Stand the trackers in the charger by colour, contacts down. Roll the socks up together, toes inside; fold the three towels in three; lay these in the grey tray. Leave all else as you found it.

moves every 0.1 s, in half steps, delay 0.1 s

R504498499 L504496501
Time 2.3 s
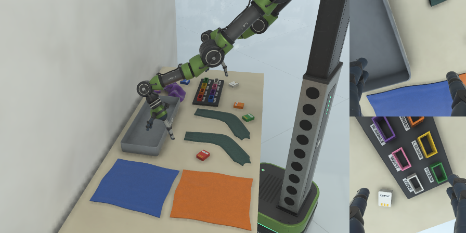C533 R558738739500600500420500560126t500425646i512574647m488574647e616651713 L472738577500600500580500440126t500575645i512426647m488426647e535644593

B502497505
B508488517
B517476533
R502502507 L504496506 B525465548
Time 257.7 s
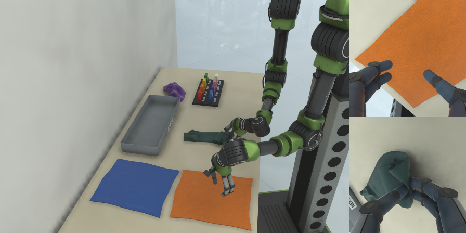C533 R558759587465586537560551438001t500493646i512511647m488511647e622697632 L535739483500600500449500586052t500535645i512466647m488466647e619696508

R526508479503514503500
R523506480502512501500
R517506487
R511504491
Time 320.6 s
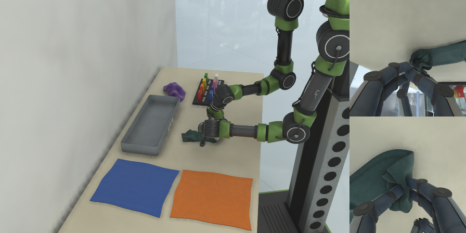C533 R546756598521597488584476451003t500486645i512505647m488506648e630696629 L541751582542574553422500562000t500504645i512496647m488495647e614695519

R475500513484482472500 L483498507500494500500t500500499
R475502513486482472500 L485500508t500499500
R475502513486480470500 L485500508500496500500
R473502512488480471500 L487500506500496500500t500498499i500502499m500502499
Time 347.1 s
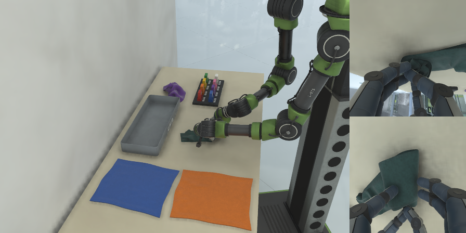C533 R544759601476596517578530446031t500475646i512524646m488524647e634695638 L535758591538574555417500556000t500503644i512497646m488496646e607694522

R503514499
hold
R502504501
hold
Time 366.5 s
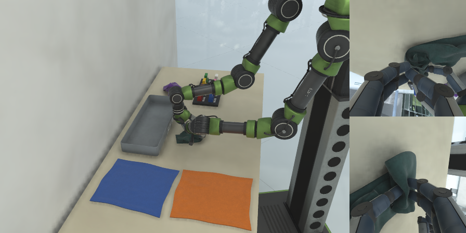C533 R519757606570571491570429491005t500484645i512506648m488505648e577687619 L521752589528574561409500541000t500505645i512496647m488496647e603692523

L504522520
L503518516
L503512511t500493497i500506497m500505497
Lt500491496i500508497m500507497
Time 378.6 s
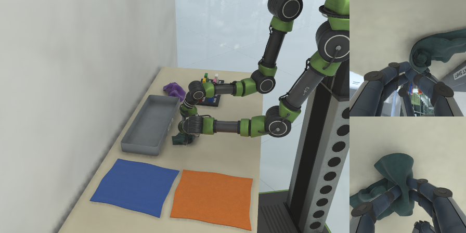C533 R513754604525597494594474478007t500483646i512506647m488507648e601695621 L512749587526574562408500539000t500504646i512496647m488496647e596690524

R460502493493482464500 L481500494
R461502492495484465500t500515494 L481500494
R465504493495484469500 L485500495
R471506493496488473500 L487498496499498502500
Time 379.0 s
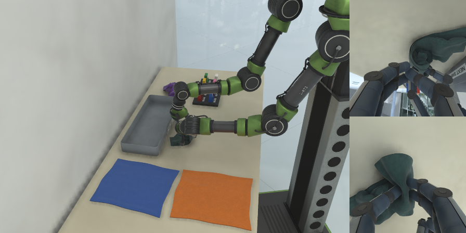C533 R507755603545589494588454488006t500483646i512506647m488507648e582690618 L509749586526574562408500539000t500504646i512496647m488496647e592688524

R478506495498490480500 L492498498
R489502496498494487500 L497498497
R494500498
L501498498
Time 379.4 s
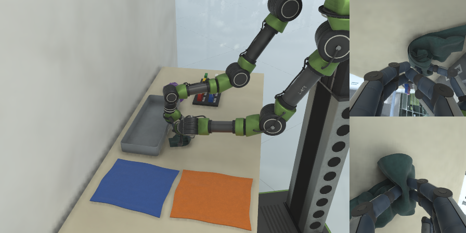C533 R503756602557582495582443494006t500483645i512506647m488507648e570683617 L507749585525574562408499538000t500504646i512496647m488496647e591688524

hold
hold
hold
hold
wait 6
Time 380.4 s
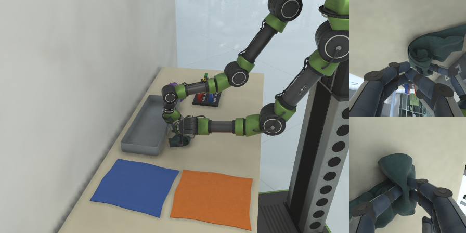C533 R502756602558581495581442494006t500483645i512506647m488507648e568682616 L506749585525574562408499538000t500504646i512496647m488496647e591688524

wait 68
L501502503
L501506504
L499512510
L498516514
L498520518498500499500
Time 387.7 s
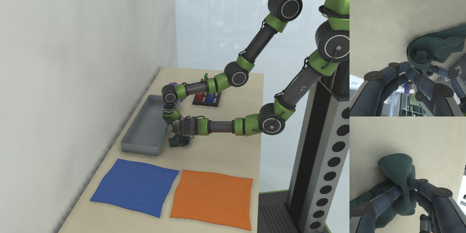C533 R502756602558581495581442494006t500483645i512506647m488507648e568682616 L506750586525574562408499538000t500504646i512496647m488496647e590687524

L498522520
L496520520
L499516516t500496498i500504498m500503498
L499510510t500493497i500506498m500505498
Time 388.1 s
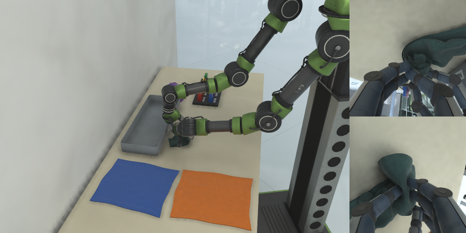C533 R502756602558581495581442494006t500483645i512506647m488507648e568682616 L505754590526574562408500538000t500504646i512496647m488496647e587686526

L500508506t500491496i500508497m500507497
hold
hold
hold
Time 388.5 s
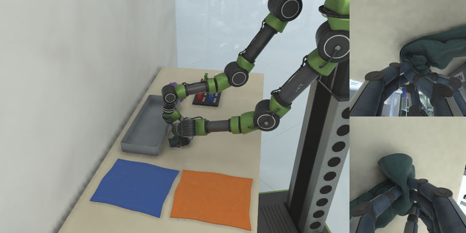C533 R502756602558581495581442494006t500483645i512506647m488507648e568682616 L505755591526575562408500538000t500503645i512497647m488497646e586685527

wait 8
R500496500
R498494499502500501500t500511496i500493496m500491495
Rt500503498i500504498m500502497
R498496499t500497500i500511499m500510498
Rt500496500i500511499m500511498
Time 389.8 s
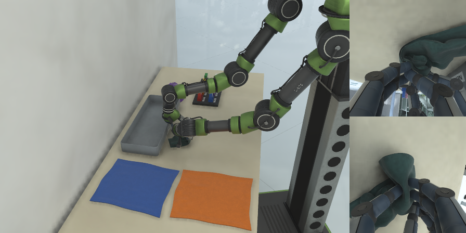C533 R502756602558581496581442494010t500483645i512510647m488510647e568682616 L505755591525575562408500538000t500503645i512497647m488497646e586685527

Rt500496501i500510500m500510500
Ri500505500m500505500
Rt500499500i500501500m500501500
hold
Rt500501500m500499500
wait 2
R498496499501500504500t500491500i500508500m500509500
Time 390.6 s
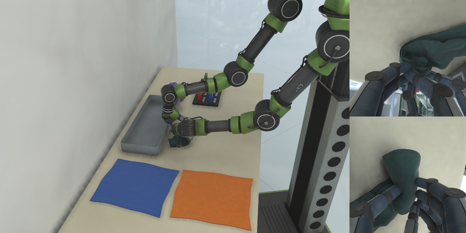C533 R502755603558581496581442494023t500480646i512520646m488519646e568682616 L505755591525575562408500538000t500503645i512497647m488497646e586685527

R494492500500500506500
R487484502501502515500i500507500
R482474503501504523500
R489468503502504532500
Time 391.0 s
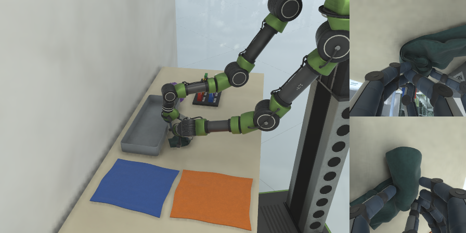C533 R500754603554584496584446493039t500471646i512527647m488527646e569682616 L505756591525575562408500538000t500503645i512497647m488497646e586685527

R496460501504506539500
R506460500505506542500
R511462499505506544500
R515472499505506544500
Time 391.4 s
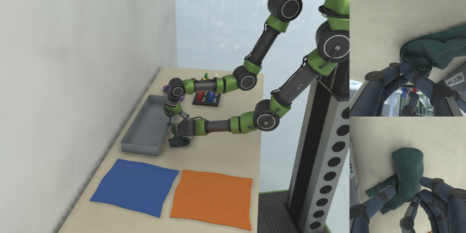C533 R498749603534594497593466489040t500471646i512528647m488528646e579688617 L505755591525575562408500538000t500503645i512497647m488497646e586685527

R517480499505504544500
R521486499505504544500
R525490500505504544500
R526494498505504542500
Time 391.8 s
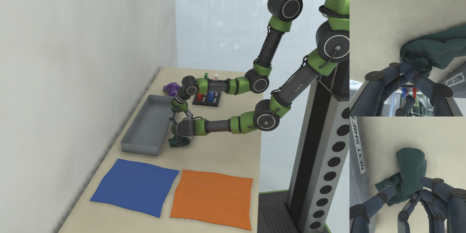C533 R500745603510600499599490486040t500471646i512528647m488528646e595694619 L505755591526575562408500538000t500503645i512497647m488497646e586685527

R526496498505504537500
R521496499505502529500
R515496499504502520500
R509498499502500513500
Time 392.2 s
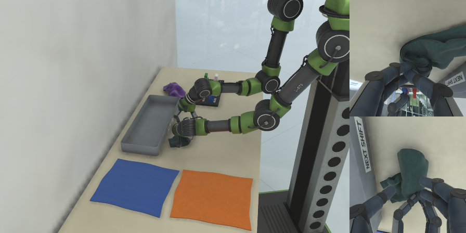C533 R503745603490599502598511484040t500471646i512528647m488528646e609696621 L505755591525575562408500538000t500503645i512497647m488497646e585684527

hold
hold
hold
hold
R504500499t500492500i500509500m500508500
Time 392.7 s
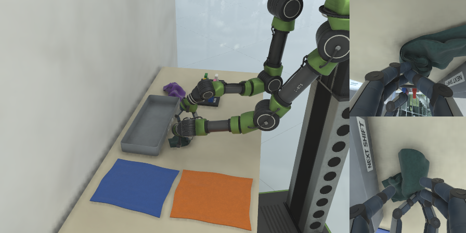C533 R504745603485599502598515484040t500471646i512528647m488528646e612697622 L505755591525575562408500538000t500503645i512497647m488497646e585684527

R505504497501502504500t500486500i500514500m500514500
R506512496503502509500
R509520492504502514500
R511528491503502518500
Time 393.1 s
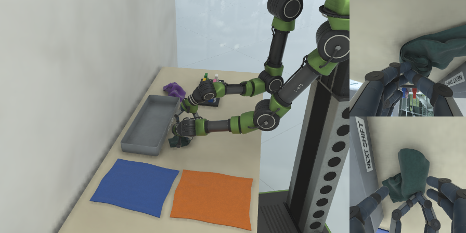C533 R504746603483598503597517484065t500458646i512540647m488540647e614697622 L505755591525575562408500538000t500503645i512497647m488497646e585684527

R511532491502502520500
R508536494503504518500
R506534496503504516500
R503532497503502511500
